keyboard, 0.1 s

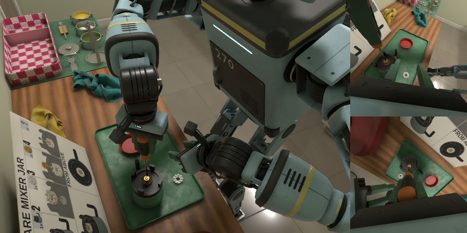R -65 564 415, 0 100 0, -96 0 29, 29. L 26 610 441, -50 65 57, 76 1 65, 44. Base. Camera 821, 2 73 68, 100 -2 0

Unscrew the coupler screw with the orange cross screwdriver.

R> e13 x29
